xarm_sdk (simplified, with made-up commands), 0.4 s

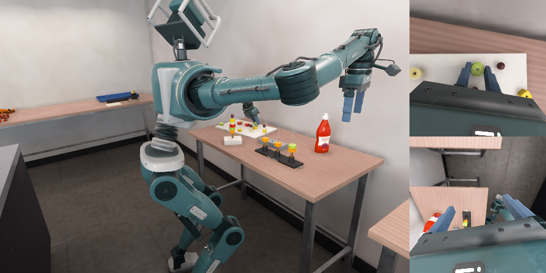R 468 -408 306, 0 0 -100, -87 -50 0, 110. L 581 425 39, 49 9 -87, 18 -98 0, 30. Base. Camera -161 -979 518, 24 91 -34, 96 -28 -6
right.set_servo_cartesian([467.8, -408.4, 306.3, -180.0, 0.2, -60.2])
right.set_gripper_position(850)
left.set_servo_cartesian([581.2, 425.0, 38.7, 180.0, -30.0, 10.6])
left.set_gripper_position(232)
base.move(0.0, 0.0, 0.0)

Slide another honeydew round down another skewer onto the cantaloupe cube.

right.set_servo_cartesian([467.8, -408.5, 306.3, -180.0, 0.2, -60.2])
left.set_servo_cartesian([565.1, 374.5, 70.8, 180.0, -30.0, 10.6])
left.set_gripper_position(226)
base.move(-0.1, 0.0, 0.0)
